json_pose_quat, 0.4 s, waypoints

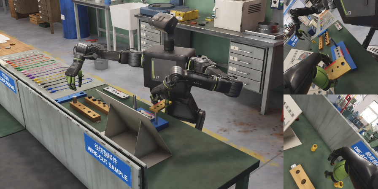R 436 -393 213, 0 1 -100, 100 -1 0, 34, tips 15 22 125, 24 72 125, 7 71 125, -10 40 66, -22 39 59. L 377 107 174, 0 0 -100, 22 97 0, 50, tips 14 -15 124, 24 -79 125, 6 -79 126, -10 -43 56, -22 -42 51. Base. Camera 1825 773 939, -81 -43 -41, -46 89 -3
{"right": {"position": [0.436, -0.393, 0.213], "rotation": [0.003, -0.711, -0.703, -0.003], "gripper": 0.034, "thumb": [0.015, 0.022, 0.125], "index": [0.024, 0.072, 0.125], "middle": [0.007, 0.071, 0.125], "ring": [-0.010, 0.040, 0.066], "little": [-0.022, 0.039, 0.059]}, "left": {"position": [0.377, 0.107, 0.174], "rotation": [0.000, -0.113, -0.994, 0.000], "gripper": 0.050, "thumb": [0.014, -0.015, 0.124], "index": [0.024, -0.079, 0.125], "middle": [0.006, -0.079, 0.126], "ring": [-0.010, -0.043, 0.056], "little": [-0.022, -0.042, 0.051]}, "base": [0.000, 0.000, 0.000]}

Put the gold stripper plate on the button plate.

{"right": {"position": [0.436, -0.394, 0.213], "middle": [0.007, 0.072, 0.125], "little": [-0.021, 0.039, 0.059]}, "left": {"position": [0.355, 0.063, 0.217], "rotation": [0.002, -0.333, -0.943, -0.001], "gripper": 0.035, "thumb": [0.017, -0.055, 0.111], "index": [0.021, -0.059, 0.121], "middle": [0.005, -0.058, 0.119], "ring": [-0.010, -0.043, 0.055]}}
